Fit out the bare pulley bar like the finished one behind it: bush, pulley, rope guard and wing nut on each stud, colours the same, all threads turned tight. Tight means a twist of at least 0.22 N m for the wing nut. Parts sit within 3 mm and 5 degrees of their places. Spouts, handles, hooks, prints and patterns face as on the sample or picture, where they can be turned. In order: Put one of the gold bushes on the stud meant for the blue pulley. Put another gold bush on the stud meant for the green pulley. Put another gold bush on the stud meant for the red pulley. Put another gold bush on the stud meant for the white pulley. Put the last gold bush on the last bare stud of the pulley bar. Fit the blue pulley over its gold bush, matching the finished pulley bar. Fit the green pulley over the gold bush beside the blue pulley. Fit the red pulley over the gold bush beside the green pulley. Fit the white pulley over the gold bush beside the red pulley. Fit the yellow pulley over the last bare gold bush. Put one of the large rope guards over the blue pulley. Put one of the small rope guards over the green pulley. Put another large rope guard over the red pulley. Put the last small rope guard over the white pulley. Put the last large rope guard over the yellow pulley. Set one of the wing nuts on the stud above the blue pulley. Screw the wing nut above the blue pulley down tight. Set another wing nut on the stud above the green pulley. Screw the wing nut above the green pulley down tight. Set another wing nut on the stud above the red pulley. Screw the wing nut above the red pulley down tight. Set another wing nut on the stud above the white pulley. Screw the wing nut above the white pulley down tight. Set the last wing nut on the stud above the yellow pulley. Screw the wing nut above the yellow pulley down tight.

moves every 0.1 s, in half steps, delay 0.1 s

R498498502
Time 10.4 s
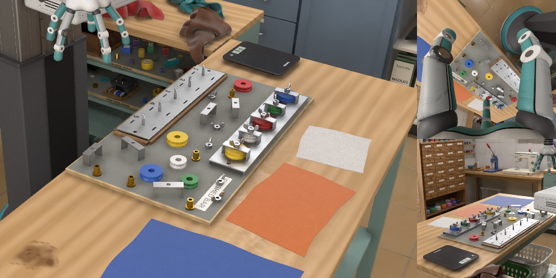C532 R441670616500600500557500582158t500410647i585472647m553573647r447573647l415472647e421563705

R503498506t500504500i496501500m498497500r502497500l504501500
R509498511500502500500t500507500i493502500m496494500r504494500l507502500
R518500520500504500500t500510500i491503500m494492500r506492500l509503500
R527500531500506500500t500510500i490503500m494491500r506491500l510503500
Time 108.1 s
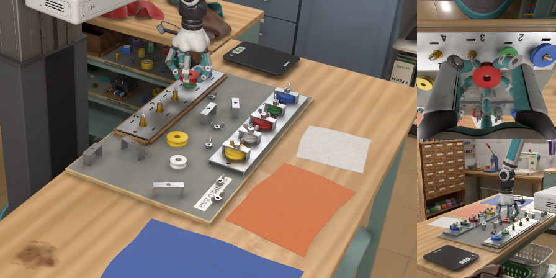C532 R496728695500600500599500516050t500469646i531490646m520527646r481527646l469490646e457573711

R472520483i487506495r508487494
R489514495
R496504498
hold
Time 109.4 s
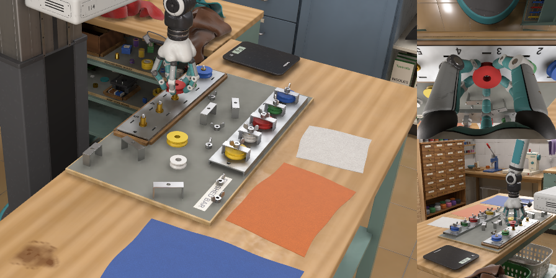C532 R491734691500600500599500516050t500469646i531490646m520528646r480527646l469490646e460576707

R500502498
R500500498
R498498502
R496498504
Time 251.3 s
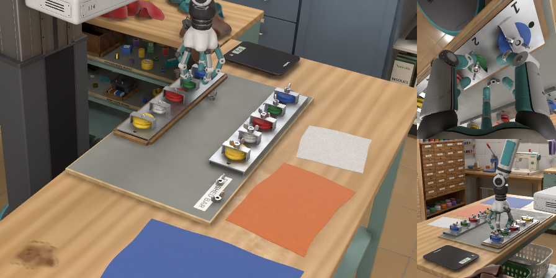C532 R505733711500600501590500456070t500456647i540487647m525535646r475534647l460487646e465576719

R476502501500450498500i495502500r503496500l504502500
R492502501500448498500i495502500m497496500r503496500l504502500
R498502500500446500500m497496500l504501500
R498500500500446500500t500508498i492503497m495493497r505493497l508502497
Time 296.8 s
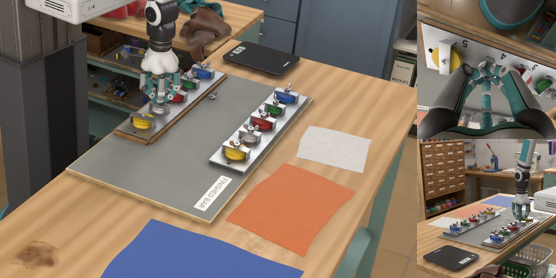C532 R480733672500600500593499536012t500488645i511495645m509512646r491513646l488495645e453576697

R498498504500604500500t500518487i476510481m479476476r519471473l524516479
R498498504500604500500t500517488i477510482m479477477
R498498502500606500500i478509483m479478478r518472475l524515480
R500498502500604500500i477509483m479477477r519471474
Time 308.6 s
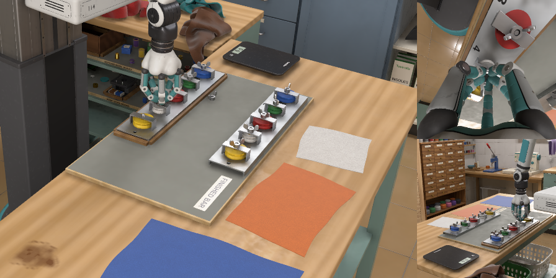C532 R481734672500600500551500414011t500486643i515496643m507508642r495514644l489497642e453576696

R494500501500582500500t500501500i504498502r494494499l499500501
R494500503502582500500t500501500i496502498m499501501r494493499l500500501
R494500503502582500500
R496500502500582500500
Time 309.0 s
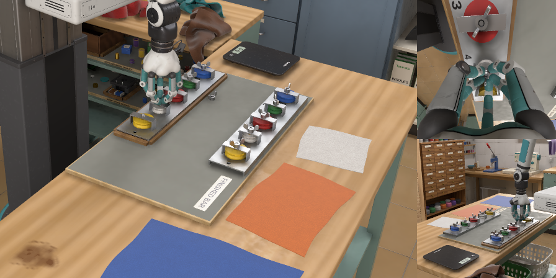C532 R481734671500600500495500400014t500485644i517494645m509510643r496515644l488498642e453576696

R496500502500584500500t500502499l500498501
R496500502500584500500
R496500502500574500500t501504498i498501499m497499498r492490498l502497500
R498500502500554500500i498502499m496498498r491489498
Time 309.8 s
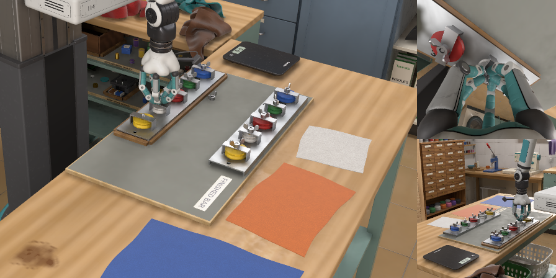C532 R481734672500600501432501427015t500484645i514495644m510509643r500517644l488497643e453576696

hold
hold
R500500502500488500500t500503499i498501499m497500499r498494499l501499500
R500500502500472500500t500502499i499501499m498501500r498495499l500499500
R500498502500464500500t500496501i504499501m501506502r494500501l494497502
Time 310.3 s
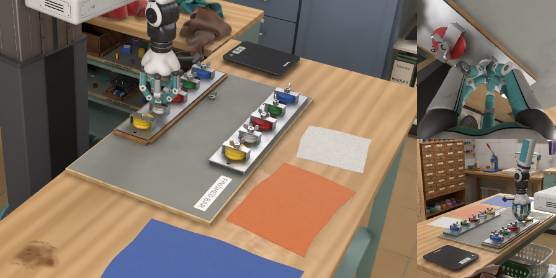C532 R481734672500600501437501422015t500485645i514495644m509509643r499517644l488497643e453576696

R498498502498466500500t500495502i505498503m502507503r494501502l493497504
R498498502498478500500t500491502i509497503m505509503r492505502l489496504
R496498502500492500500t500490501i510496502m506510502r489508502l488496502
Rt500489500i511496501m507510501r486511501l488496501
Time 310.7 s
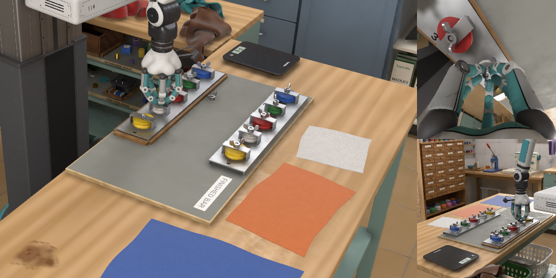C532 R481734672500600500454500411026t500478647i520494646m512517646r494520646l480494646e453576697

Rt500492500r486510500l491497500
Rr487505500l495498500
Rr496500500
Rr501497500
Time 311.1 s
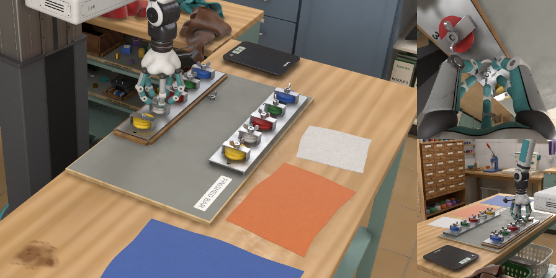C532 R481734672500600501454500411049t500469647i529491647m518525647r478529646l471491647e453576696

Rr504497500
hold
hold
R498484500t500504500i497501500m498497500r501499500l503501500
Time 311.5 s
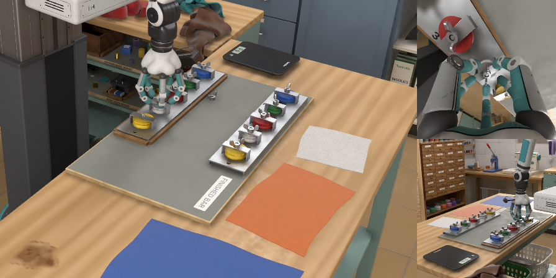C532 R481734672500600501454500411047t500468647i530490647m518525647r481526646l470490647e453576696

R498468500500496500500t500502500i499500499m499499499r501499500l501500500
R502466504500476500500t500506498i491503497m495493497r505494498l508503497
R509474507500454500500t500501500i498501500m499499500r500499500l501500500
R517484510500438500500r501498500l501500500
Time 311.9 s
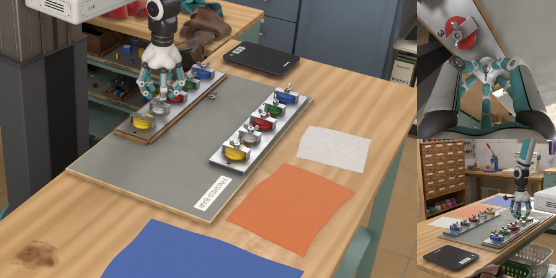C532 R481728673500600500465500406039t500473646i525492646m516521645r483523646l474492646e450573701

R519488512500432500500t500504499i496501498m497496498r503496498l505502498
R522492514500428500500t500500501i501499501m501501501r501499501l500500501
R522492514500428498500r500500501l499500501
R522494516500428498500t500498501
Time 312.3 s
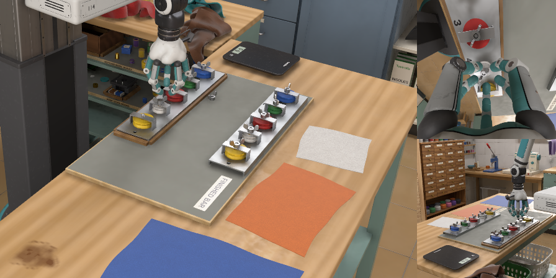C532 R486726675499600500515500401036t500474646i524492646m515520646r485521646l476492646e451572703

R522496514500428500500t500499500i502500500m501501500
R522498514500428500500
R522498514500428500500
R522496516500428500500
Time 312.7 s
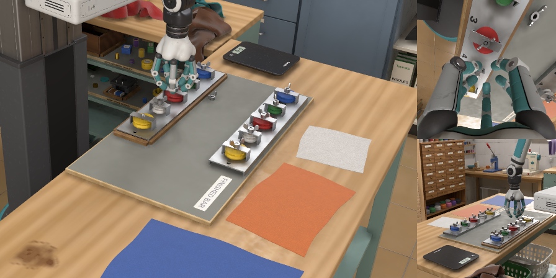C532 R491726678500600500563500422039t500472647i526492646m516522646r484522647l474492647e453572705

R522496516500428500500
R522498514500428500500
R522498514500428500500
R522498516502428500500
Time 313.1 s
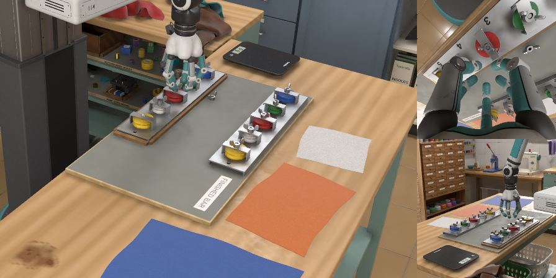C532 R497725681499600499594500466039t500472647i527492646m516522646r484522647l474492647e456573707

R522498516502428500500
R522500514500428498500
R522500514500428498500
R520498514500428500500
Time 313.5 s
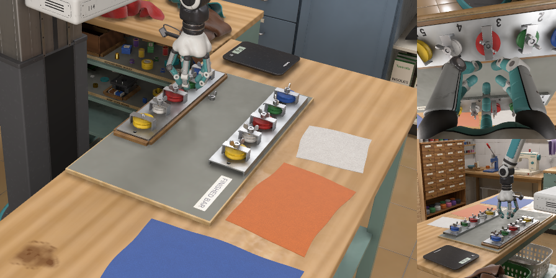C532 R502726685500600500598500519039t500472647i527492646m516522646r484522647l474492647e458574708

R522498514500428500500
R522498514500428500500
R522498514500428500500
R522500516500428500500
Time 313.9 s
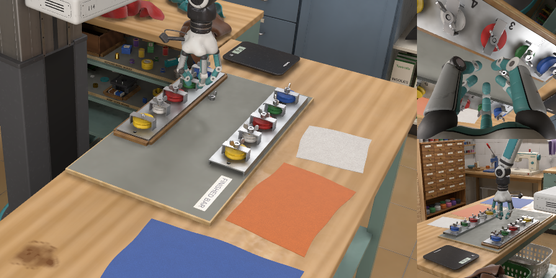C532 R507725688500600500575501566039t500472647i527492646m516522646r484522647l474492647e461575710

R522500514500428498500
R520502514500428498500
R522502514500428500500
R522504514500428500500
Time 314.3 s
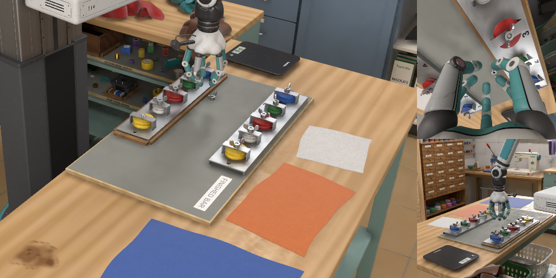C532 R512726691500600499531500595039t500472647i527492646m516522646r484522647l474492647e463576712

R520506514500428500500
R519510512500428500500
R519512512500428500500
R515516510502428500500
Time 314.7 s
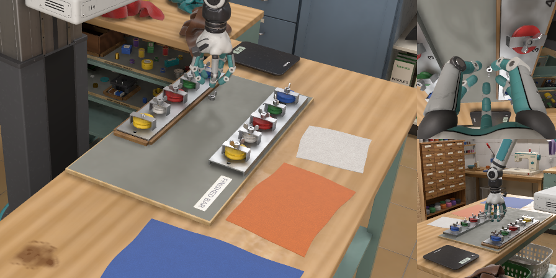C532 R517728694500600499478501598039t500472647i527492646m516522646r484522647l474492647e467579712

R513518509502430500500
R507520505500434498500
R502520504500440498500
R500518502500454500500
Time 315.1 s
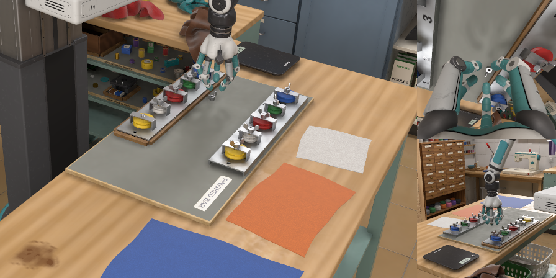C532 R520732696500600500433500575039t500472647i527492646m516522646r484522647l474492647e471582712

R498516500500472500500
R498508500500488498500
hold
R496498498500500500500
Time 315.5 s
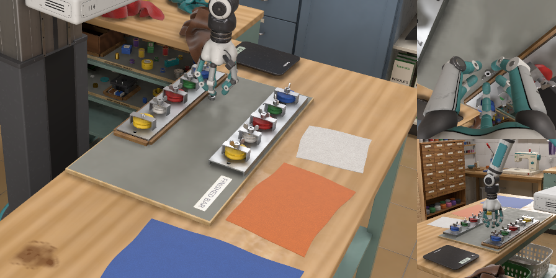C532 R520735696501600500421500561039t500472647i527492646m516522646r484522647l474492647e473584712

hold
R498498500t500502500i499500500m499499500r501499500l502500500
R495500511t500505500i496501500m497497500r503496500l505501500
R492504519t500505500
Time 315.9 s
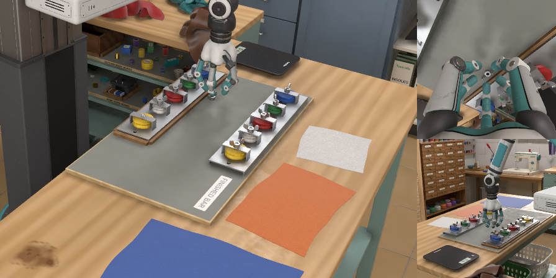C532 R520735696500600500421500561038t500473647i526492646m516522646r484522647l474492647e473584712

R490516519500498500500t500504500i496501500m497496500r503496500l504502500
R492528515t500502499i498501499m499498499r502498499l503501499
R495528509t500505498i493502497m496494497r504494497l507503497
R496520502t500501500i498501500m500499500r500499500l501500500
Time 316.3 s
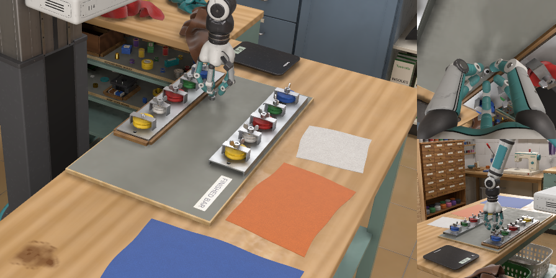C532 R519740700500600500420500561028t500478646i522493646m513518646r487518646l479493646e476586713

Rt500502499i497501499m498497499r502497499l504501499
Rt500505498i494502497m496495497r504494497l507502497
R498498500t500499501i501500501m501501501r499502501l498499501
Rt500500502i500500502m501501502r500501502l500500502
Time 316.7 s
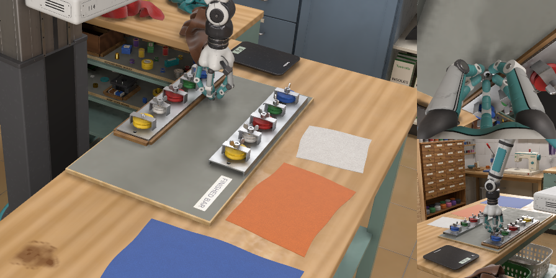C532 R519742700500600500420500561018t500482645i517495644m510514644r490513644l485495644e477587713

Rt500501502i499500503m500499503r500500503l500500503
Rt500504500m499498501l503501501
Rt500505500i495501500m497496500r503496500l505502500
Rt500505500i495502500m497496500r503496500
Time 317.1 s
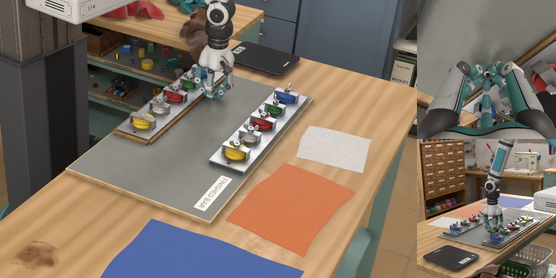C532 R519742700500600500420500561018t500484646i517495647m511514647r490514647l485495647e477587713

Rt500502499i496501498m498497499r503496498l504502498
Rt500504497i493503495m495494496r505493495l508503495
Rt500501500i498501499m498498499r501498499l502501499
R502498496t500500501i499501501m499499501r500498500
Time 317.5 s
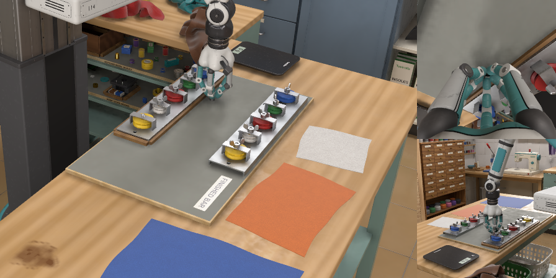C532 R519742700500600500420500561009t500488645i512496645m507510645r493512646l489495646e477587713

R507498493l499502501
R511498489r500497500
R513500489r500496499
R511500491t500497500i504499500m503503500r498499499l497501500
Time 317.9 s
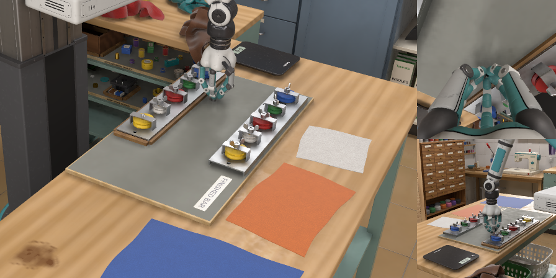C532 R521742698500600500420500561011t500487647i512496647m507511647r492512648l487495647e477588712

R506498495500500500500t500493500i507498500m506506500r495502498l492500500
Rt500492500i509498500m508509500r493505498l490499500
Ri508498500m508508499r494505498l490499499
Ri504499500m503504500r497504500l494499500
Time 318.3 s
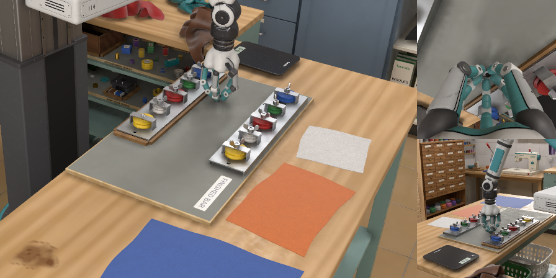C532 R522742698500600500420500561024t500480647i518494647m512516646r488515646l481495647e478588711

Rm500500501r500502501l499499500
Rm498499501l502499501
hold
Ri499500500l502500500
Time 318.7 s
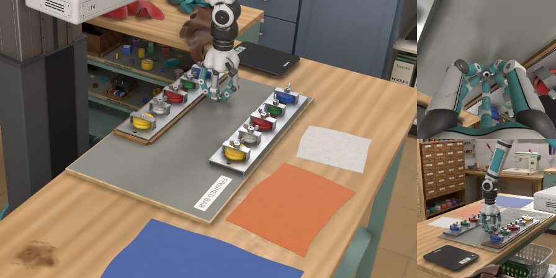C532 R522742698500600500420500561028t500479647i521493647m513518647r486518646l478493647e478588711

hold
Rm500499500r501500500
R496492498t500496500i503499500m502502500r499503500l497499500
R496478498t500493500i507498500m504505500r496505500l493498500
R499464494t500492500i507498500m504506500r496506500
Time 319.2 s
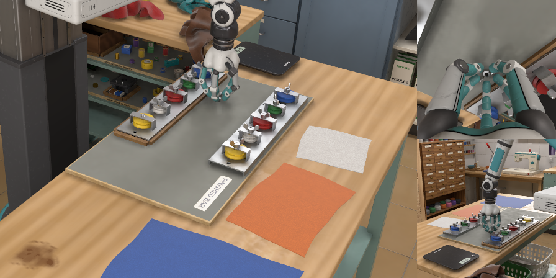C532 R522740698500600500420500561032t500475647i523493646m514519647r486520646l477493647e476587712

R504454483t500495500
R506466477i503499500l497499500
R504494479m501501500
R501512488
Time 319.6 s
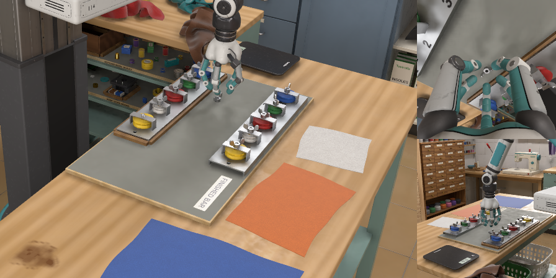C532 R523734694500600500420500561042t500471647i528491646m517524647r483524646l472491647e473584711

hold
R498500498
hold
hold
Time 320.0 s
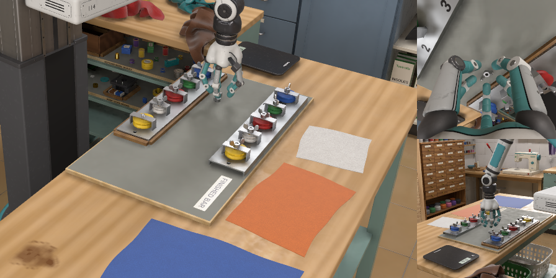C532 R524736693500600500420500561043t500471647i528491646m517524647r483524646l472491647e474585710

hold
R496502515500498500500t500502500i499500500m499498500r501499500l502500500
R495508527500496500500t500505500i496501500m497495500r502496500l505502500
R495524525500496500500t500505500
R496540515500496500500t500504500i496502500r503496500l504501500
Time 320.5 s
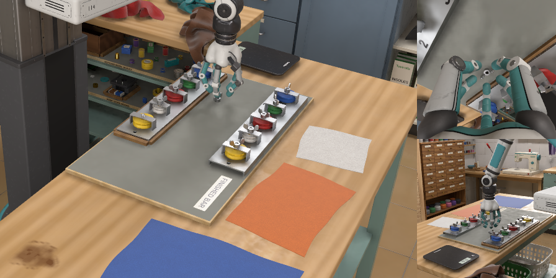C532 R523737697500600500419500559038t500474647i526491647m516521647r484522647l474492647e476586712

R496540504t500503499i496501499m497496498r502497499l504501498
R496530500t500506497i492503496m494493496r505493496l509503496
R496514500t500500499i500499500m499500500r501500500l501500500
Rt500499501i501500501m501502501
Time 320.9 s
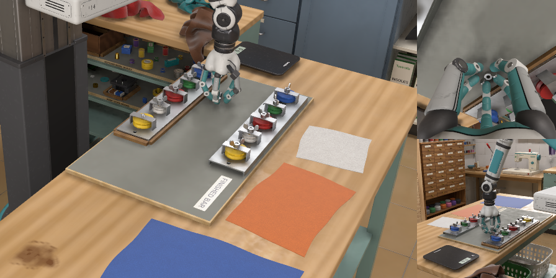C532 R523745698499600500419499558025t500479645i520493645m511516645r488517645l481494645e480591711

R498498500m503504502
Rm500500501r499501501l499500501
Rt500502501i497501501m498496501r501497501l503501501
Rt500506501i494502501m495493501r504494501l507502501
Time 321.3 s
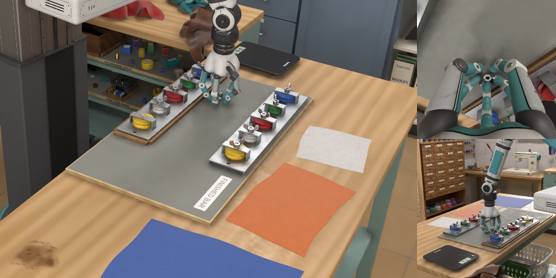C532 R523745698500600500419500558029t500478646i522493646m513518646r487519646l479493646e480591711

Rt500509500i490503500m494492500r506491500l510503500
Rt500506500i494502500m496494499r503495500l506502500
Rt500506499i494502499m495494498r501499499l505502499
Rt500502499i496502497m495493496r503495497l505503497
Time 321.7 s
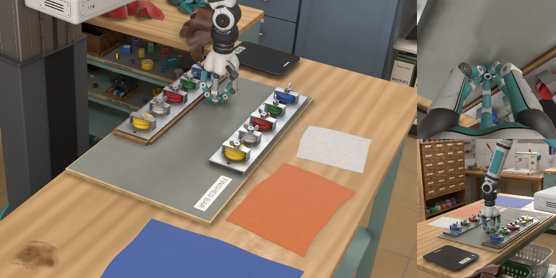C532 R522744698499600500419499558018t500485647i515494647m511515649r490514648l486494648e480591711

Rt500505496i490504493m491488492r507490493l510505493
Rt500508495i486505491m488484489r510485490l515506490
Rt500508495r510486490
Rt500507496l512505492
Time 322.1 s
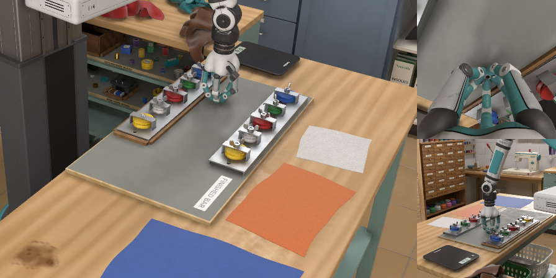C532 R523745698499600500419499558013t500488645i512494645m510513647r491512646l489495646e480591711

Ri489506493
hold
Ri489507493
hold
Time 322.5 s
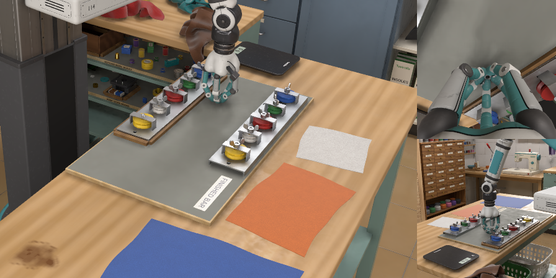C532 R523745698499600500419499558013t500489645i512494645m510513647r491512646l489495645e480591711

R498498500
R498486498
R498470498500506498500
R491448495500526498500
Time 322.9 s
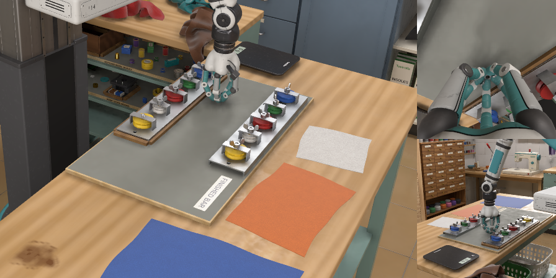C532 R523742698500600500419500559013t500489645i512494645m510513647r491512646l489495645e478589712

R483432488500546500500
R465432472500560500500i489508493r510488492l512504494
R449442457500566500500
R436462447500568500500
